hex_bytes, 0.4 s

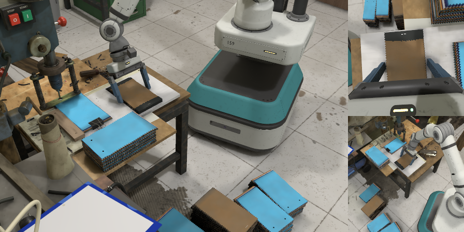R -138 756 1030, 29 91 -31, -74 0 -68, 110. Camera 1183, 0 64 77, 100 0 0

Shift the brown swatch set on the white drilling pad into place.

7F98047FB8068018020D8
